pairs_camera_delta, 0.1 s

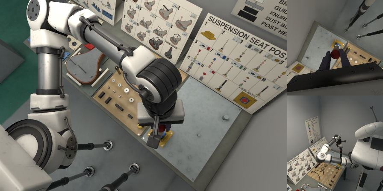R 52 97 472, 11 56 82, -99 8 8, 28. Base. Camera 790, -9 -31 -95

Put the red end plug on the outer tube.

position x=+0 y=+0 z=+0 rotation rx=+0.1 ry=+0.0 rz=+0.0 grip=+15
